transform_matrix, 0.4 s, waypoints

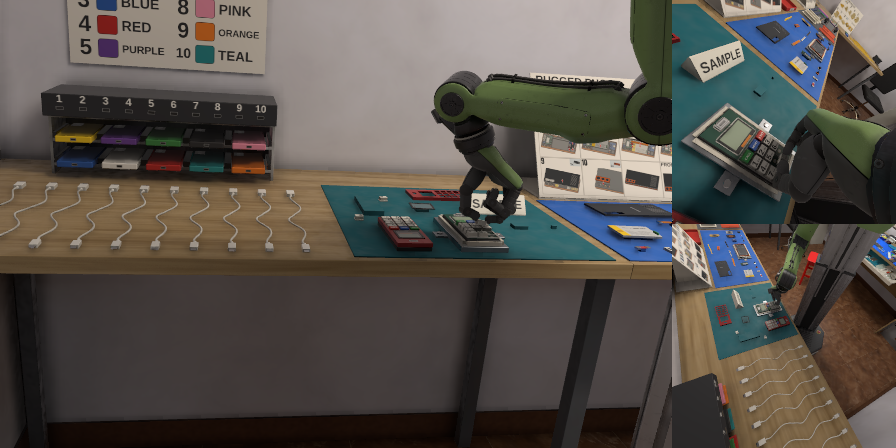R 244 -289 39, 9 16 -98, -76 -63 -17, 4, tips 18 33 106, 18 59 108, 7 45 64, -10 42 58. Base. Camera -59 721 355, 48 -82 -31, -85 -52 7
matrix: 0.649 -0.755 0.094 0.244 -0.759 -0.632 0.159 -0.289 -0.061 -0.174 -0.983 0.039; gripper: 0.004; thumb: 0.018 0.033 0.106; index: 0.018 0.059 0.108; middle: 0.007 0.045 0.064; ring: -0.010 0.042 0.058
base: 0.000 0.000 0.000

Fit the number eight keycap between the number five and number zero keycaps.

matrix: 0.648 -0.756 0.094 0.245 -0.759 -0.631 0.159 -0.290 -0.060 -0.175 -0.983 0.038; gripper: 0.000; thumb: 0.018 0.038 0.104; index: 0.019 0.055 0.106; ring: -0.010 0.041 0.058
